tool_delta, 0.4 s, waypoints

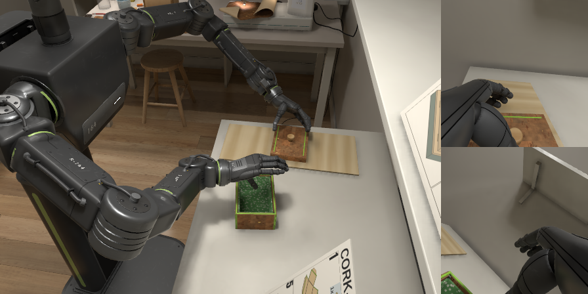R 103 674 657, 70 70 12, 69 -71 12, 81, tips 12 -10 103, 18 89 104, 3 90 106, -11 90 102, -23 85 87. L 204 730 913, -2 62 -79, -100 0 3, 81, tips 13 14 101, 18 -92 102, 3 -93 103, -10 -93 100, -23 -91 83. Base. Camera 1602, -2 66 75, 100 3 0

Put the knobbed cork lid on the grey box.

R501498502500500500500t500500500i500499500m500500500r500500500l499502499 L496500502500500500500t500500500i500501501m500500500r500500500 B500500500
